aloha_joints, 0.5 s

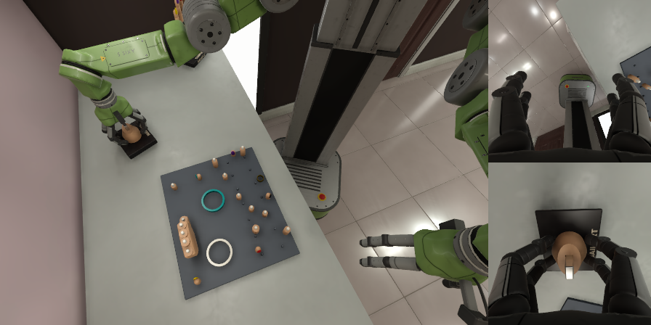R joints 61 23 31 32 147 103 -59, 333 -661 41, -1 -1 -100, -82 57 0, 46, tips 19 -31 146, 18 31 146, -18 31 146, -18 -30 146. L joints -11 8 52 49 127 139 -132, 562 105 167, 0 0 -100, 0 -100 0, 126, tips 18 74 147, 18 -74 147, -18 -74 147, -18 74 147. Torso joints 812. Base. Camera 674 -182 638, -47 -13 -87, -24 97 -1
[-0.187, 0.140, 0.901, 0.850, 2.216, 2.422, -2.310, 1.00, 0.018, 0.074, 0.147, 0.018, -0.074, 0.147, -0.018, -0.074, 0.147, -0.018, 0.074, 0.147, 1.065, 0.395, 0.545, 0.557, 2.566, 1.796, -1.021, 0.37, 0.019, -0.031, 0.146, 0.018, 0.031, 0.146, -0.018, 0.031, 0.146, -0.018, -0.030, 0.146, 0.812, 0.000, 0.000, 0.000]

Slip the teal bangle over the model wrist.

[-0.186, 0.139, 0.902, 0.850, 2.217, 2.421, -2.310, 1.00, 0.018, 0.074, 0.147, 0.018, -0.074, 0.147, -0.018, -0.074, 0.147, -0.018, 0.074, 0.147, 1.060, 0.340, 0.644, 0.590, 2.516, 1.898, -1.067, 0.56, 0.018, -0.043, 0.146, 0.018, 0.043, 0.146, -0.018, 0.043, 0.146, -0.018, -0.044, 0.146, 0.812, 0.000, 0.000, 0.000]
